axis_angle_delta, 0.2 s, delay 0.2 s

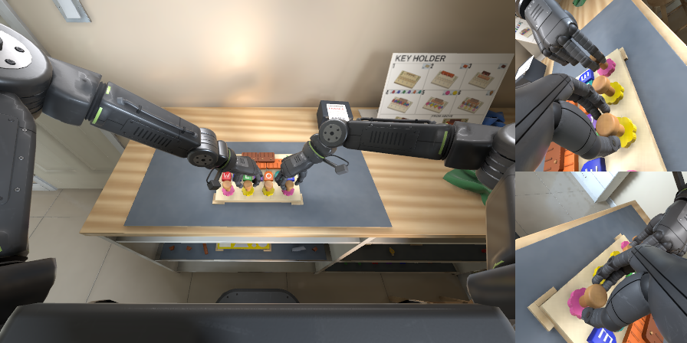R 444 -100 68, 0 0 -100, -23 97 0, 29, tips 13 19 104, 20 60 106, 5 61 106, -8 34 50, -18 33 46. L 445 30 67, 1 1 -100, -26 97 1, 29, tips 13 -18 105, 20 -59 105, 5 -60 105, -8 -34 54, -18 -33 48. Base. Head 0 54. Camera 128 -1 570, 59 0 -81, 0 -100 0

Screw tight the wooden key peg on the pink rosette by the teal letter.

right position: 0.0 0.1 0.0; rotation: -0.01 0.00 1.00 28.0; gripper: 2.9; thumb: 0.0 0.1 0.0; index: 0.0 0.0 0.0; middle: 0.1 0.0 0.0; ring: 0.0 0.0 0.2; little: 0.0 0.0 0.2
left position: -0.2 -0.1 0.0; rotation: -0.01 -0.01 1.00 26.2; gripper: 2.9; thumb: 0.0 0.0 0.0; index: 0.0 0.0 0.0; middle: 0.0 0.0 0.0; ring: 0.0 0.0 0.1; little: 0.0 0.0 0.1
base: 0.0 0.0 0.0
